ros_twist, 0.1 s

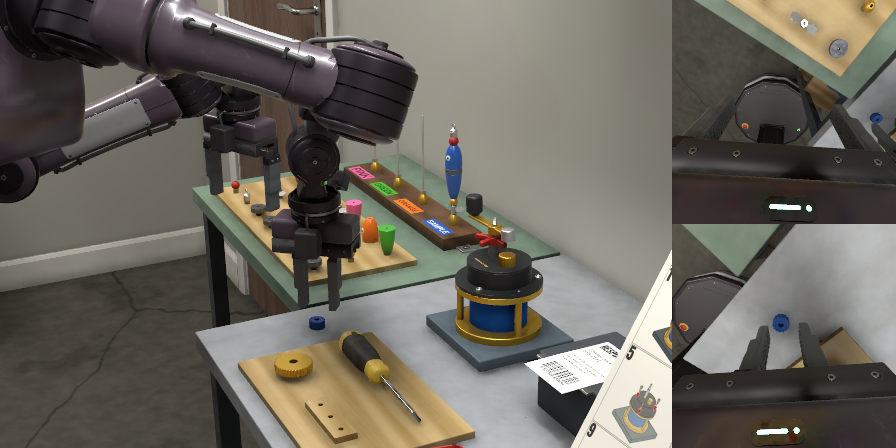R 376 -247 43, -1 0 -100, 42 -91 0, 33. L 442 -39 132, 0 0 -100, 0 -100 0, 110. Base. Camera -629 -1207 693, 69 63 -36, 67 -75 -4

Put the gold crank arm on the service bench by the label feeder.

right_twist: {linear: {x: 0.063, y: -0.100, z: 0.162}, angular: {x: 0.01, y: 0.01, z: 0.39}}
right_gripper: {position: 0.037}
left_twist: {linear: {x: 0.000, y: 0.000, z: 0.000}, angular: {x: 0.00, y: 0.00, z: 0.00}}
left_gripper: {position: 0.110}
cmd_vel: {linear: {x: 0.000, y: 0.000}, angular: {z: 0.00}}
